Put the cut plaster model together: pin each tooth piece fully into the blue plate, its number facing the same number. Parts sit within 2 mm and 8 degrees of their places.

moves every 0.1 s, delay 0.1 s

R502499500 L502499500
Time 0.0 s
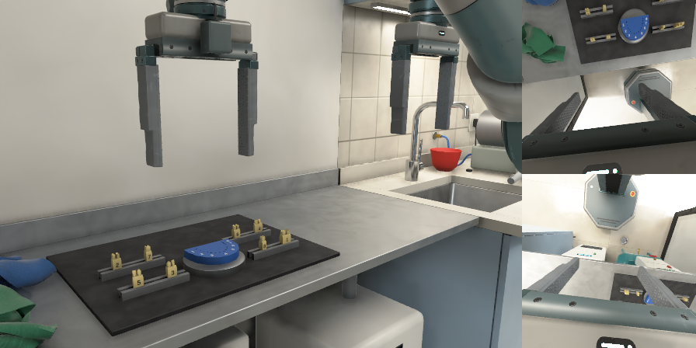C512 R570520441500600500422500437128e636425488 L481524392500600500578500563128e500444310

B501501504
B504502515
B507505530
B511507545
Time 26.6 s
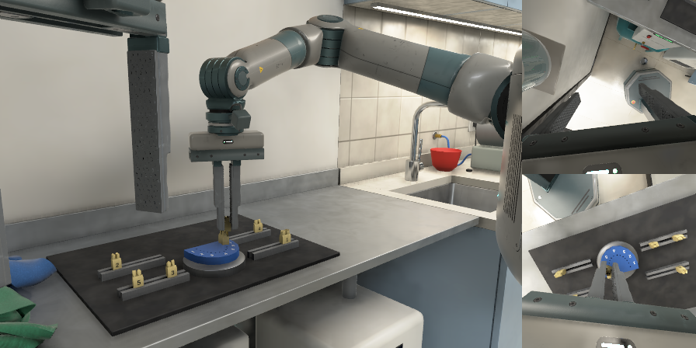C512 R484565443500600500403500478013e538475505 L472524315500600500536500593128e530444254

hold
R502499500500500500490
R501501501
R501504501
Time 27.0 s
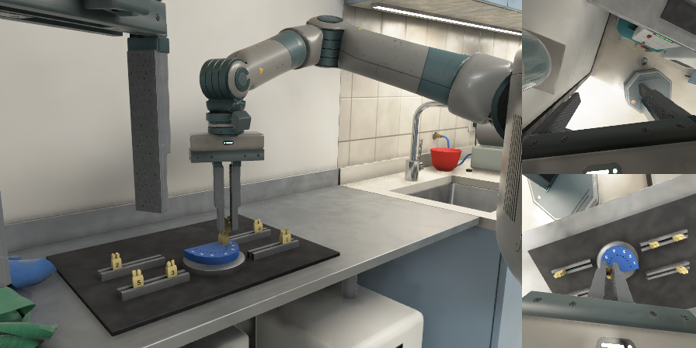C512 R484565443500600500403500478012e538475505 L472524315500600500536500593128e530444254

R500506502
R501507502
R501506502
R501506501
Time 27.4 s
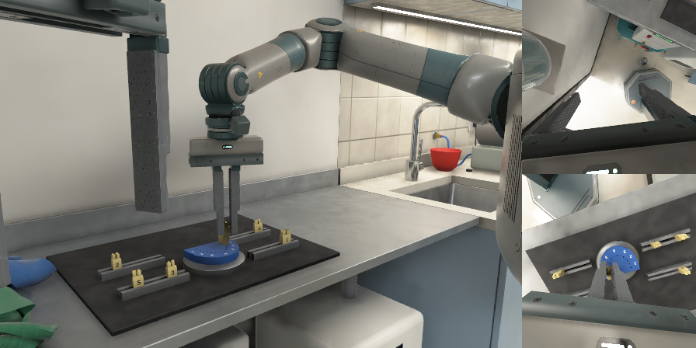C512 R484568443501600500403500478012e537477506 L472524315500600500536500593128e530444254

R501506500
R501507500
R501507500
R501506501
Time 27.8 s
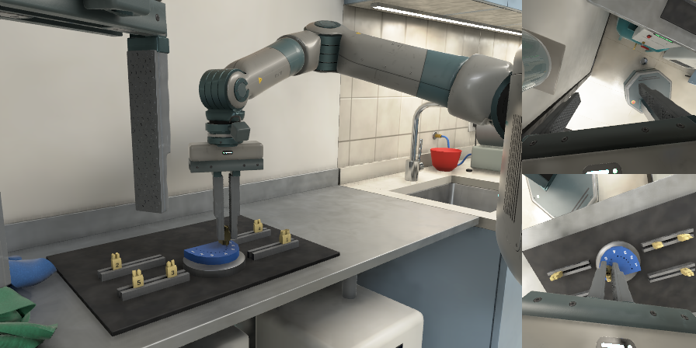C512 R484570443500600500403500478012e537478505 L472524315500600500536500593128e530444254

R502506501
R502506501
R502506501
hold
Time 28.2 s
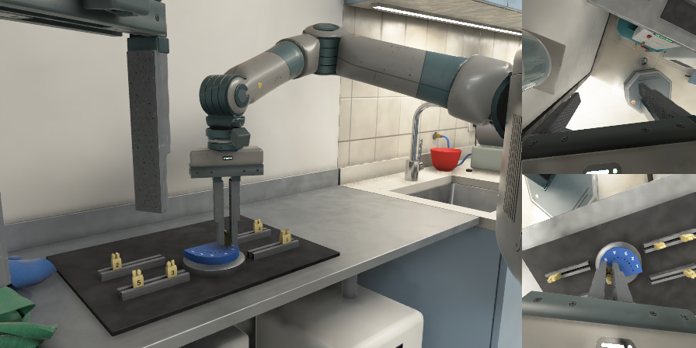C512 R484573443500600500403500478012e536480506 L472524315500600500536500593128e530444254

hold
R501501501500500500511
hold
hold
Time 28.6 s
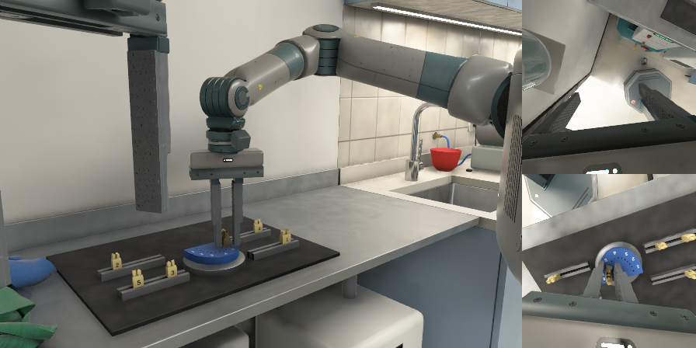C512 R484573443500600500403500478023e536480506 L472524315500600500536500593128e530444254

hold
R502498500
R502490500
R501481500
R498475498500502501500
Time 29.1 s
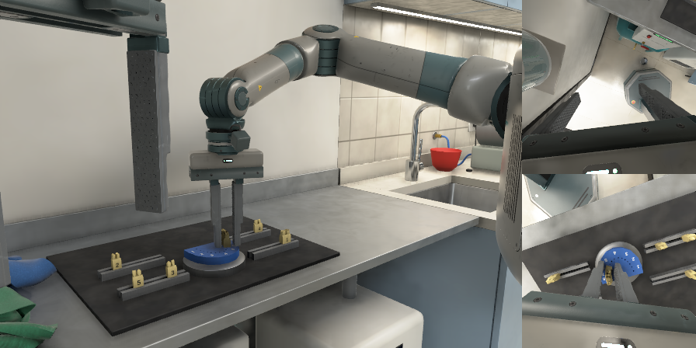C512 R484572443500600500403500478023e537479506 L472524315500600500536500593128e530444254

R494475494500506501500
R485481486500515500500e489488480
R476489478500524500500
R465496469500533500500
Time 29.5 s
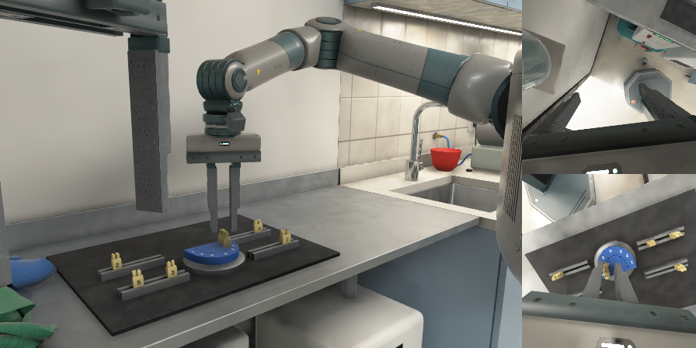C512 R481564441500600500401500488023e534475501 L472524315500600500536500593128e530444254

R457499461500540500500
R453500457500545500500
R451500456500546501500
R454505459500544501500e471509438
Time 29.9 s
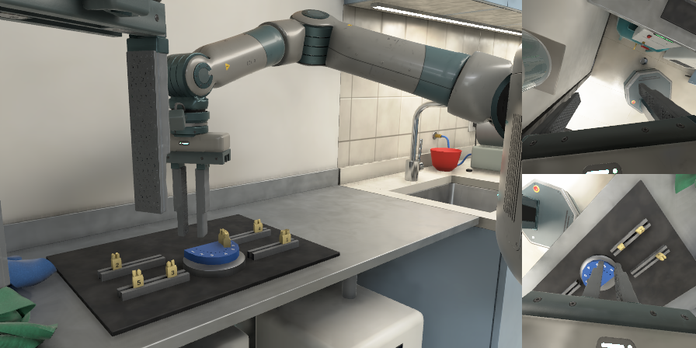C512 R466564427501600500406501534023e523476482 L472524315500600500536500593128e530444254

R457511462500541502500
R466515470500533501500
R475515478500524502500
R487510489500514501500
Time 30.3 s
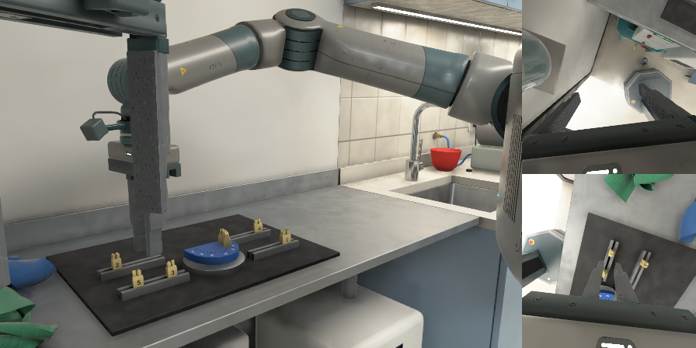C512 R451568415501600500431501573023e516480465 L472524315500600500536500593128e530444254

R495505496
hold
R501499500
hold
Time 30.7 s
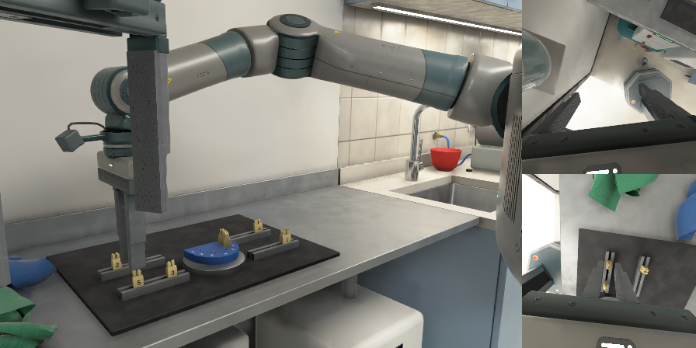C512 R449570413500600500438500578023e515482463 L472524315500600500536500593128e530443254

R501500500
R501509500
R501519500
R501523501
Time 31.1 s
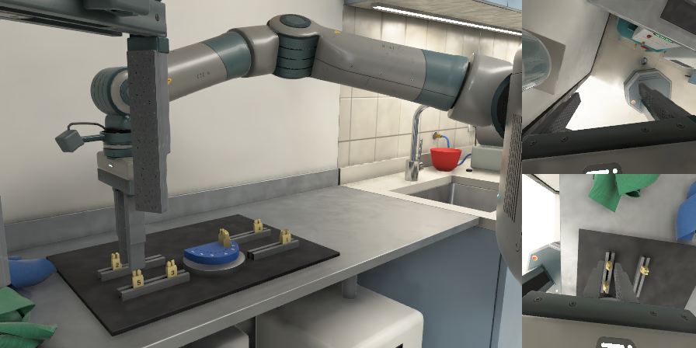C512 R449572412500600500438500578023e515483463 L472524315500600500536500593128e530444254

R500518501
R501510501
R501503500500500501487
hold
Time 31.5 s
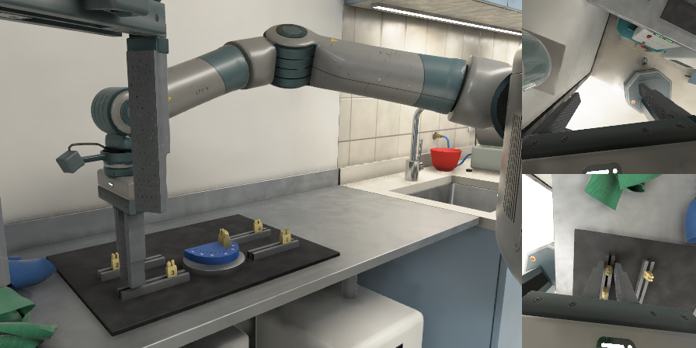C512 R448578413500600500438500578023e514486462 L472524315500600500536500593128e530444254

hold
hold
R502498501500500500497
R502493501500500500506
R502485501
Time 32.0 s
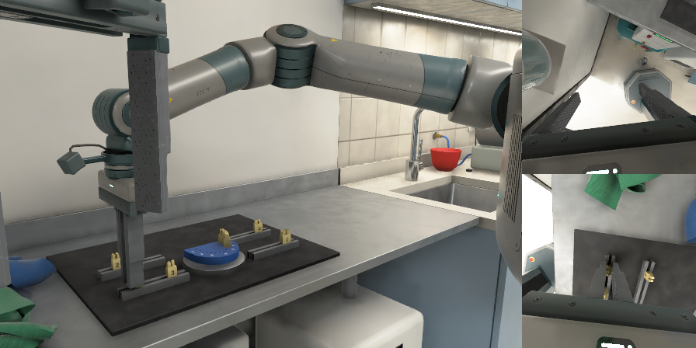C512 R449577413500600500438500578013e514486463 L472524315500600500536500593128e530444254

R504475503500498500500
R509467506500495500500
R518465513500490500500
R527466520500484500500
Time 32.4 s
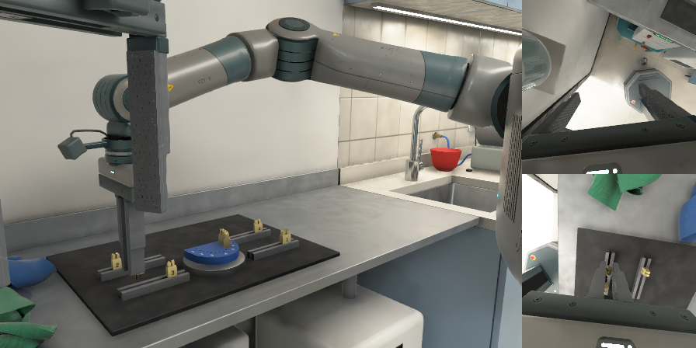C512 R450569414499600500435499576013e516480466 L472524315500600500536500593128e530444254

R538474528500478499500
R546481534500473499500
R550488538500471499500e527485552
R552494539500470499500e529489552
